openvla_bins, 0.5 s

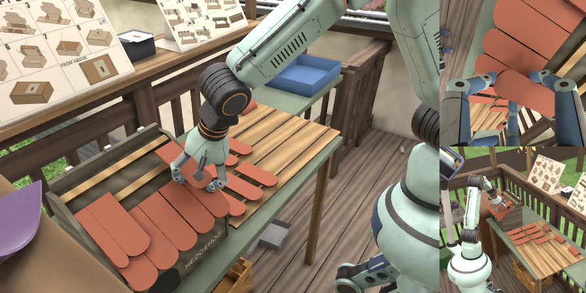R -49 67 765, -23 66 72, -73 -60 32, 62, tips 0 -38 146, 35 20 146, -34 20 146. Base. Camera 728, -4 -82 -57

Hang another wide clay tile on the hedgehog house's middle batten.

123 139 129 128 127 128 85 128 128 128 127 129 127 129 129 128 128 128 128
